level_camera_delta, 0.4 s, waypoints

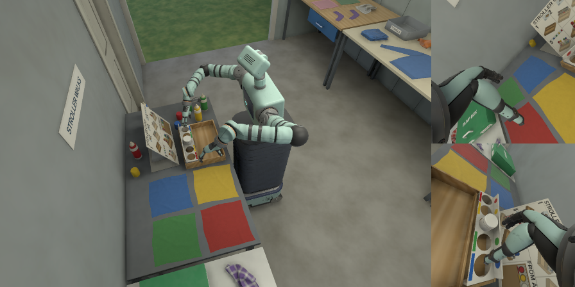R -269 1168 1174, -1 100 0, -33 -1 -94, 74, tips 12 -4 105, 18 83 106, 3 82 106. L -86 959 708, 0 100 1, 97 0 24, 81, tips 13 10 103, 18 -89 104, 3 -90 105. Base. Camera 1356, -5 77 64, 100 7 0

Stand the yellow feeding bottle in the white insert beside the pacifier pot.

R515475577501532500500t500500500i500500500m500500500 L500500500
